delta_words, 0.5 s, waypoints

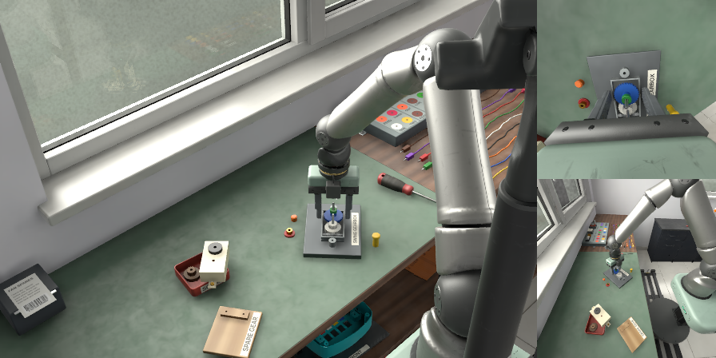R 96 983 1128, 0 100 0, 100 0 -10, 55. Base. Camera 1026, -3 61 79, 100 6 0

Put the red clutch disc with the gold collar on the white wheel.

R left 9 up 57 near 2
